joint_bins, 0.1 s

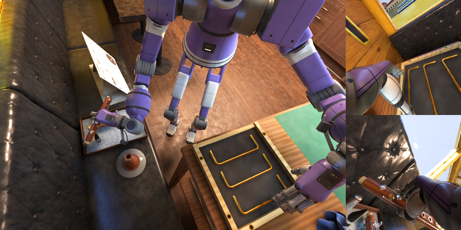R joints 36 14 -18 72 -58 -104 95, 383 -415 188, -22 -65 -73, 14 -76 63, 23, tips 15 27 124, 25 65 126, 6 66 125, -10 43 56. L joints 49 56 0 108 70 -82 -11, 501 339 446, -1 1 -100, -88 48 1, 96, tips 15 12 123, 21 -106 124, 4 -106 125, -13 -107 122. Torso joints 369. Base. Camera 679 -9 936, -51 -7 -86, -29 95 9

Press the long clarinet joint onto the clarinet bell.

126 127 125 131 117 132 119 24 128 128 128 128 128 128 128 128 128 128 128 128 128 128 128 128 128 128 128 255 128 128 128 128 128 128 128 128 128 128 128 128 128 128 128 128
